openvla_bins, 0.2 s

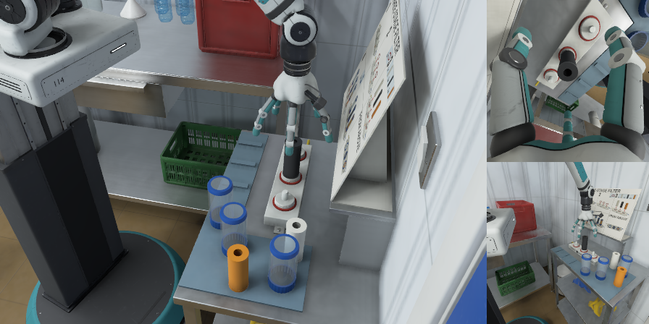R 120 -83 1049, 2 78 62, -88 -29 39, 158, tips 0 -90 147, 86 -28 146, 52 72 147, -52 72 147, -86 -28 146. Base. Camera 807, -1 -76 -65

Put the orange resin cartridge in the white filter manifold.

127 129 126 127 134 124 255 128 129 128 128 128 128 128 128 128 128 128 128 129 129 128 128 128 128
